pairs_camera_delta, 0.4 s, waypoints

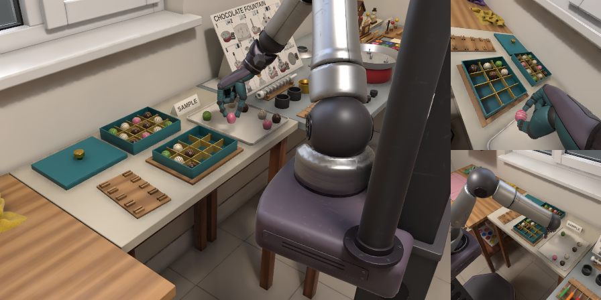R 17 -108 1298, 1 93 38, -99 -5 14, 9, tips 15 30 125, 15 64 126, 6 44 66, -10 41 59, -22 40 54. Camera 1430, 2 -85 -52

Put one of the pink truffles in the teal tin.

position x=-66 y=+73 z=-108 rotation rx=+0.3 ry=-11.4 rz=-7.1 grip=-9 thumb thumb_x=+0 thumb_y=+6 thumb_z=-1 index index_x=+1 index_y=-6 index_z=-1 middle middle_x=+0 middle_y=+0 middle_z=+0 ring ring_x=+0 ring_y=+0 ring_z=+0 little little_x=+0 little_y=+0 little_z=+0
